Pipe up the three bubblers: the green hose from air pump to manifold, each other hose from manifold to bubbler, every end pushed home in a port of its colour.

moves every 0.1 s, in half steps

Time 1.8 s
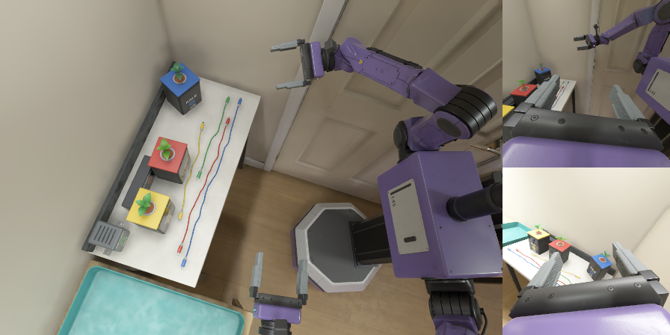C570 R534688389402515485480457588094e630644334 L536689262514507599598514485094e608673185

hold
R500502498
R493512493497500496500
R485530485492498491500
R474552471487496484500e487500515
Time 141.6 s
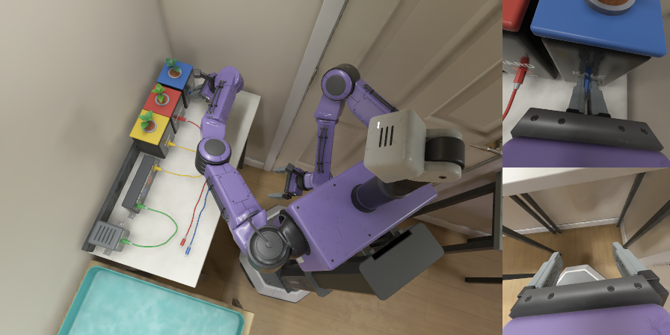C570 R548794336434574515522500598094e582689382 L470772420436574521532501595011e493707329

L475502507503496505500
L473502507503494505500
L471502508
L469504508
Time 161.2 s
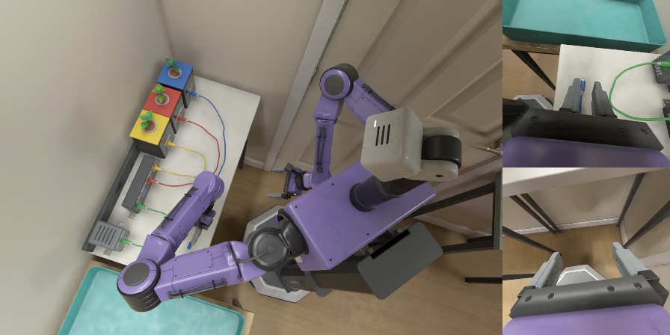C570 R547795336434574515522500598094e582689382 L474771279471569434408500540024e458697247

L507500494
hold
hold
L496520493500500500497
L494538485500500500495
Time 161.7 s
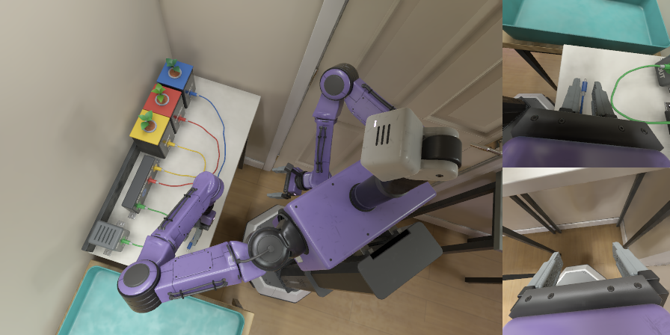C570 R547795337434574515522500598094e582689382 L474772278472569434408500539021e458698246

L494548483
L495542489
L497536495
L499528498
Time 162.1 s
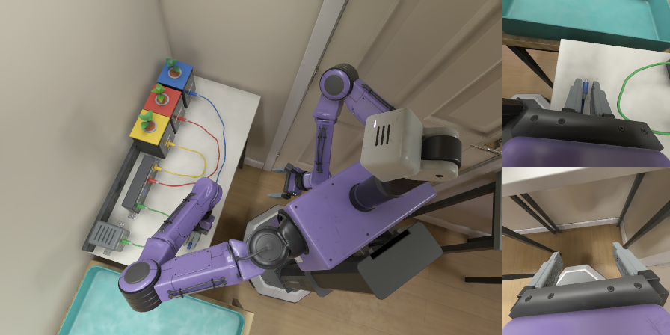C570 R547795336434574515522500598094e582689382 L473780276472569433408500539019e458700247

L502518499
hold
hold
L500502500502500499481
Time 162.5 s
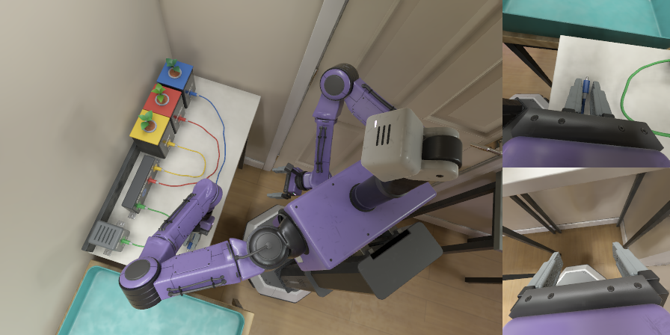C570 R547795336434574515522500598094e582689382 L473782276472569433408500539019e457700248

hold
L500502500
hold
hold
hold
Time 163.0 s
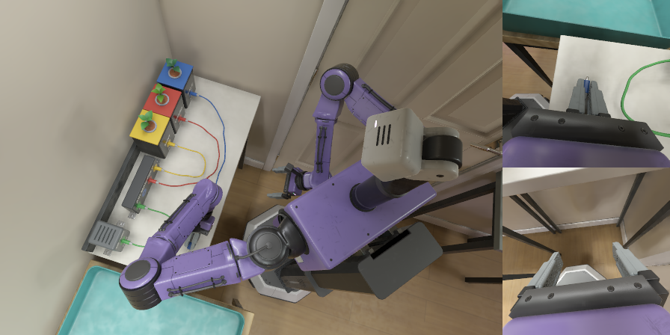C570 R547795336434574515522500598094e582689382 L473782276472569434408500539011e458700247

L498480501
L497458503
L488442509500508500500
L475444517498518501500
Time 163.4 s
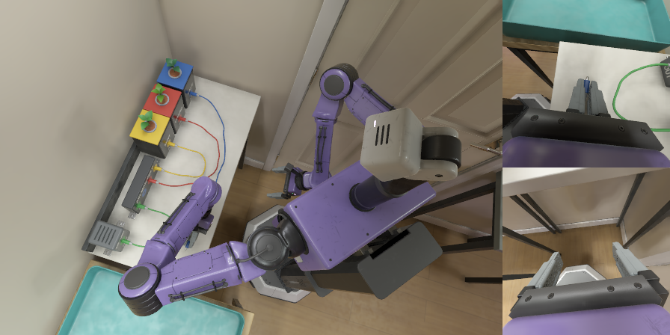C570 R547795336434574515522500598094e582689382 L472775277471570435409500541011e458699244

L460456529498530501500
L450470538498538501500
L443478544498542501500
L440480547500542500500
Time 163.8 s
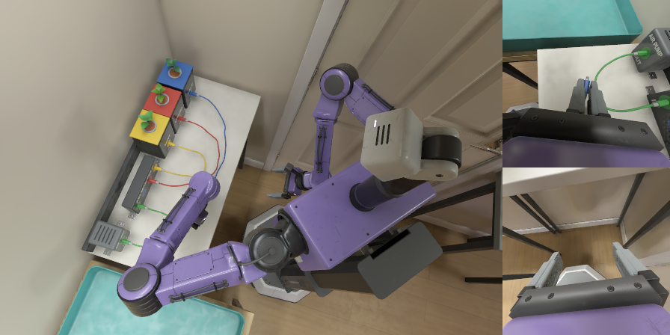C570 R547795337434574515522500598094e582689382 L463770283457569442420500560011e458696244

L440480547500544500500
L442480546500544500500
L442482546501544502500
L442482548501544502500
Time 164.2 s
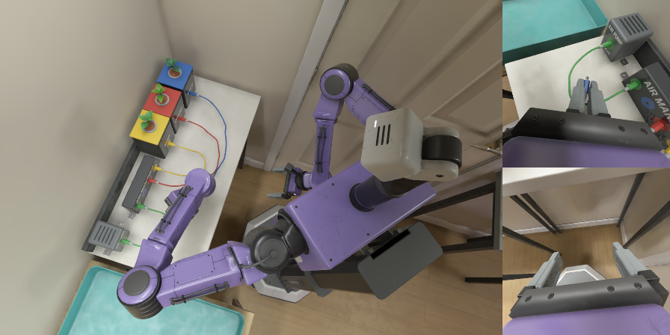C570 R547795336434574515522500598094e582689382 L453766291443570456439501579011e459695243

L442482548501544502500
L444482548500544500500
L444482548500544500500
L444482548502544499500
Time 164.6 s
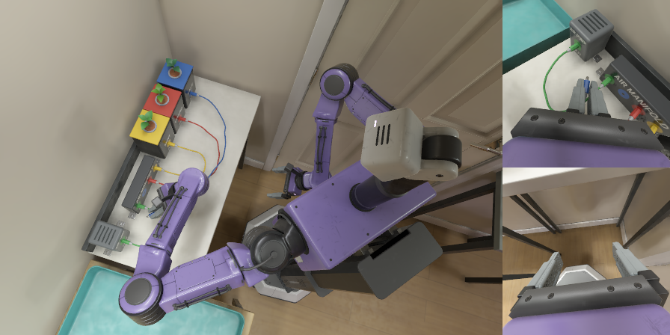C570 R547795336434574515522500598094e582689382 L442763300434569472462501593011e460696239

L447480549502544501500
L451482548502544499500
L468490544500544500500
L491498537500544500500
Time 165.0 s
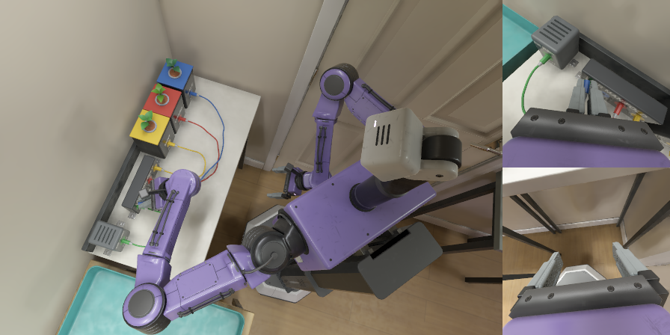C570 R547795336434574515522500598094e582689382 L435761308429570491488501599011e462698234

L520510530501544502500
L543518524502544499500
L557524520502544499500e519510468
L559526520502542499500e518506473
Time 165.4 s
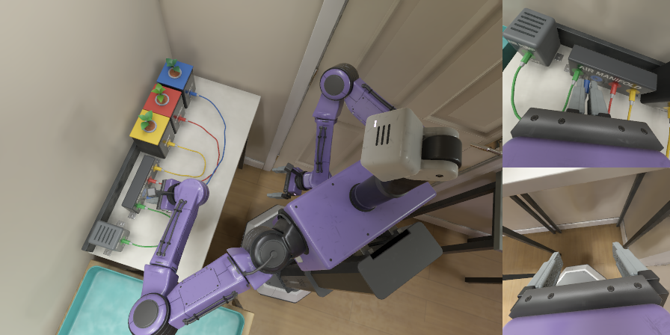C570 R547795336434574515522500598094e582689382 L442764312429570511515500599011e465700229

L540532519500536500500
L517536518500526500500
L494540516
L481536513
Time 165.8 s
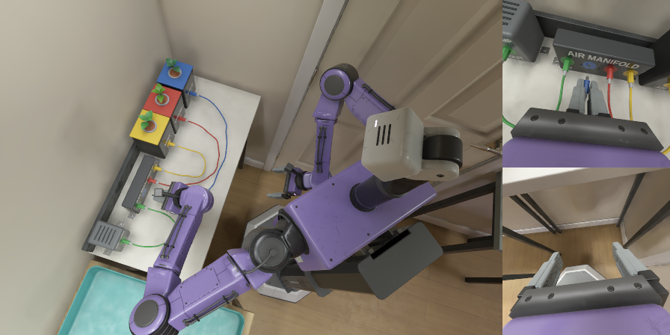C570 R547795336434574515522500598094e582689382 L444770316431569521529500596011e466700228

L482524509500502500500
hold
hold
hold
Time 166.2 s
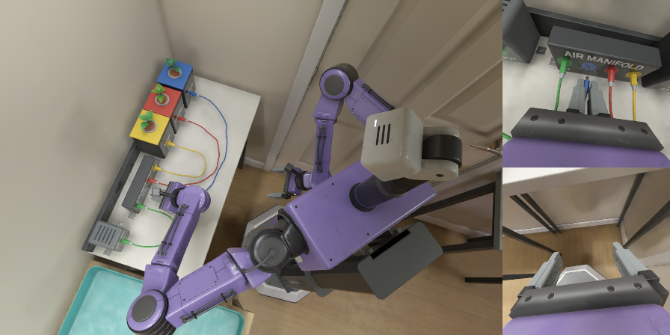C570 R547795336434574515522500598094e582689382 L443772316431569521530500596011e465700230

L488498503
L479498506502502499500
L475498509
L477498506
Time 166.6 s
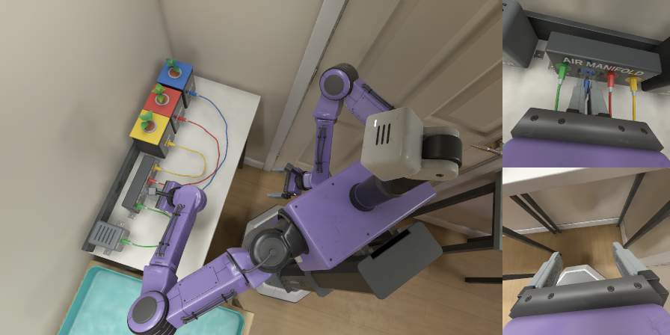C570 R547795337434574515522500598094e582689382 L439772317431569522530500595011e465700229

L481498505
L483500506
L483500506501500502500
L483500506
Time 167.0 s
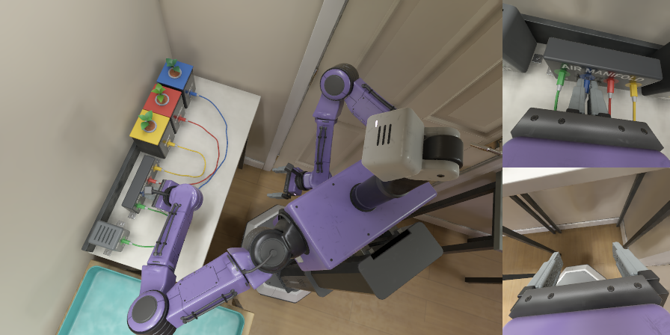C570 R547795336434574515522500598094e582689382 L437772318432570522530500595011e465700230

L479500506501500504500
L475500507
L471500510502500506500
L468500511
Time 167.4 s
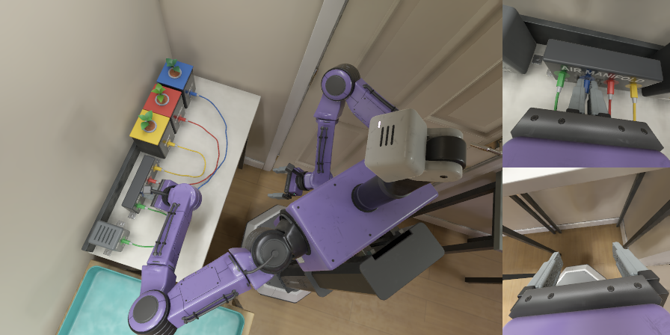C570 R548794336434574515522500598094e582689382 L436772318432570522531500595011e465699230

L468500511502498508500
hold
hold
hold
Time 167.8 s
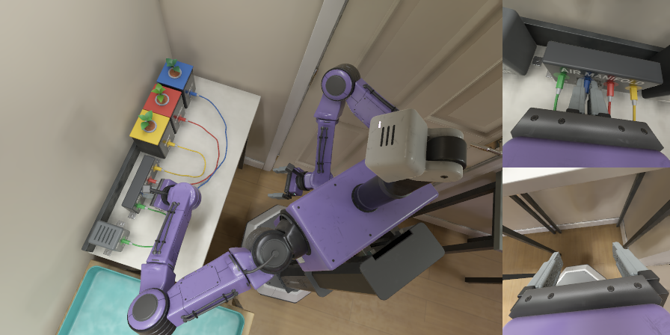C570 R548794336434574515522500598094e582689382 L436772318431569521530500595011e464699231

hold
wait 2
L473502507
L471502508
hold
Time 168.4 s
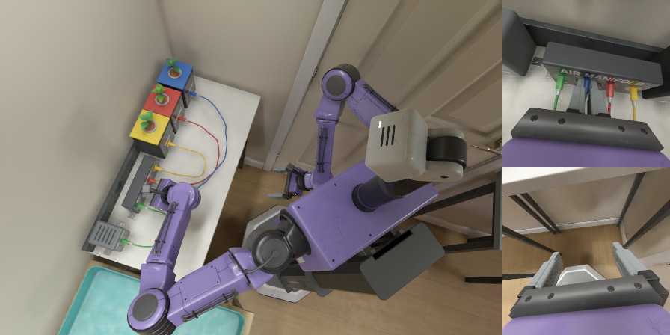C570 R548794336434574515522500598094e582689382 L435772319431569522530500595011e464699231

L471502510
hold
hold
L479500506
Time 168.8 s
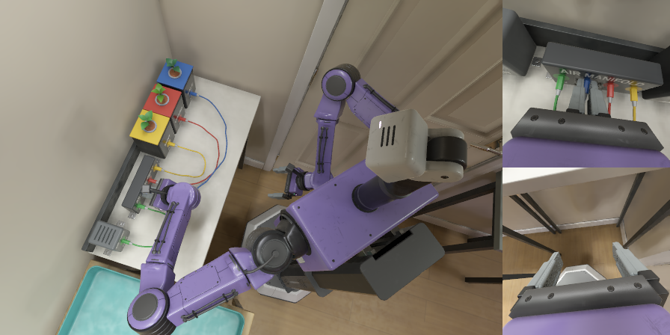C570 R548794336434574515522500598094e582689382 L435772319431569521530500595011e464699232

L486500504
L494498502
L502498499503500505513
hold
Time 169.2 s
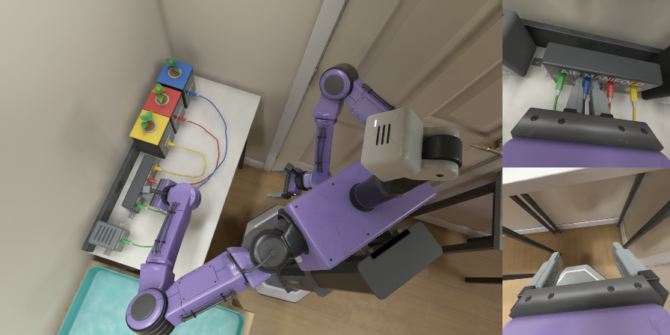C570 R547795337434574515522500598094e582689382 L435772319430568522530500595024e464699231

hold
hold
L504496499
L507484496
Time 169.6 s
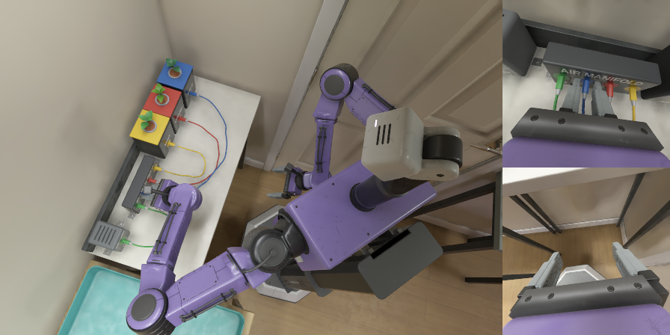C570 R547795337434574515522500598094e582689382 L436772319430567523530499595024e464699231

L511470495
L521458493
L529452492
L531458492
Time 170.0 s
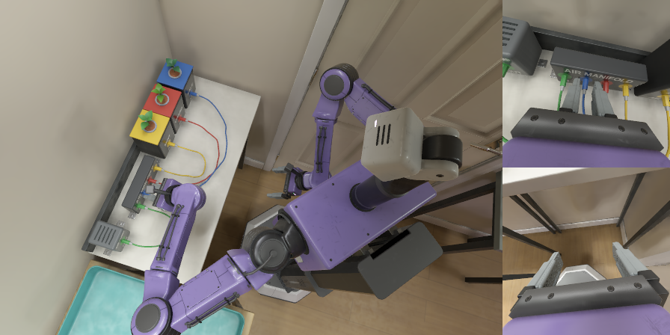C570 R547795336434574515522500598094e582689382 L439764317430567523530499595024e467701226

L527468491
L515482494
hold
L502498499
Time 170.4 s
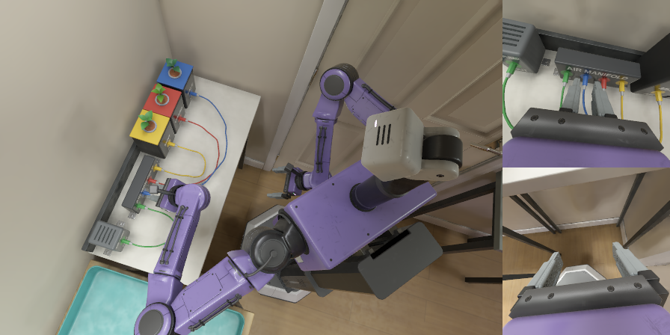C570 R547795336434574515522500598094e582689382 L442761316429567523530499595024e469701224

hold
hold
L515492511499498496514
L529484525496498493540
L550470543494496485500
